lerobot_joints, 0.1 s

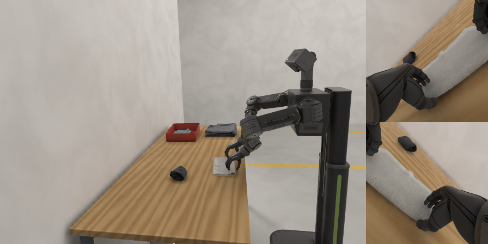R joints 81 40 -122 118 12 -65 106, 474 -121 32, 13 1 -99, 99 9 13, 37, tips 12 15 104, 18 64 105, 3 64 105, -11 65 102, -24 66 92. L joints 83 24 -125 116 21 -79 122, 459 66 32, 14 1 -99, -99 -8 -14, 37, tips 12 -15 104, 18 -64 105, 3 -65 105, -11 -64 102, -23 -67 92. Torso joints 742. Base. Camera 395 1598 676, 22 -95 -22, -98 -21 -6
{"right_j1.pos": 80.8, "right_j2.pos": 40.3, "right_j3.pos": -122.2, "right_j4.pos": 118.3, "right_j5.pos": 12.4, "right_j6.pos": -64.8, "right_j7.pos": 106.2, "right_grip.pos": 46, "right_thumb_x.pos": 12.1, "right_thumb_y.pos": 14.7, "right_thumb_z.pos": 104.5, "right_index_x.pos": 17.6, "right_index_y.pos": 64.0, "right_index_z.pos": 105.3, "right_middle_x.pos": 3.4, "right_middle_y.pos": 64.3, "right_middle_z.pos": 105.5, "right_ring_x.pos": -10.9, "right_ring_y.pos": 64.9, "right_ring_z.pos": 102.0, "right_little_x.pos": -23.5, "right_little_y.pos": 66.4, "right_little_z.pos": 92.0, "left_j1.pos": 83.2, "left_j2.pos": 24.3, "left_j3.pos": -125.3, "left_j4.pos": 116.3, "left_j5.pos": 20.8, "left_j6.pos": -79.2, "left_j7.pos": 121.9, "left_grip.pos": 46, "left_thumb_x.pos": 12.1, "left_thumb_y.pos": -14.6, "left_thumb_z.pos": 104.5, "left_index_x.pos": 17.9, "left_index_y.pos": -64.4, "left_index_z.pos": 105.3, "left_middle_x.pos": 3.3, "left_middle_y.pos": -64.6, "left_middle_z.pos": 105.2, "left_ring_x.pos": -10.7, "left_ring_y.pos": -64.5, "left_ring_z.pos": 102.4, "left_little_x.pos": -23.1, "left_little_y.pos": -66.7, "left_little_z.pos": 92.2, "t1.pos": 742.0, "forward.pos": 0.0, "left.pos": 0.0, "turn_left.pos": 0.0}

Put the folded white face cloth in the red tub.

{"right_j1.pos": 79.2, "right_j2.pos": 39.7, "right_j3.pos": -122.4, "right_j4.pos": 116.6, "right_j5.pos": 10.9, "right_j6.pos": -64.2, "right_j7.pos": 107.0, "right_grip.pos": 46, "right_thumb_x.pos": 12.3, "right_thumb_y.pos": 15.3, "right_thumb_z.pos": 104.5, "right_index_x.pos": 17.6, "right_index_y.pos": 64.1, "right_index_z.pos": 105.3, "right_middle_x.pos": 3.4, "right_middle_y.pos": 64.4, "right_middle_z.pos": 105.4, "right_ring_x.pos": -10.9, "right_ring_y.pos": 65.1, "right_ring_z.pos": 102.0, "right_little_x.pos": -23.5, "right_little_y.pos": 66.5, "right_little_z.pos": 92.0, "left_j1.pos": 81.8, "left_j2.pos": 23.8, "left_j3.pos": -126.0, "left_j4.pos": 114.7, "left_j5.pos": 19.5, "left_j6.pos": -78.5, "left_j7.pos": 122.6, "left_grip.pos": 47, "left_thumb_x.pos": 12.2, "left_thumb_y.pos": -14.4, "left_thumb_z.pos": 104.5, "left_index_x.pos": 17.9, "left_index_y.pos": -64.5, "left_index_z.pos": 105.3, "left_middle_x.pos": 3.4, "left_middle_y.pos": -64.7, "left_middle_z.pos": 105.2, "left_ring_x.pos": -10.7, "left_ring_y.pos": -64.6, "left_ring_z.pos": 102.4, "left_little_x.pos": -23.1, "left_little_y.pos": -66.9, "left_little_z.pos": 92.2, "t1.pos": 742.1, "forward.pos": 0.1, "left.pos": -0.1, "turn_left.pos": 0.0}
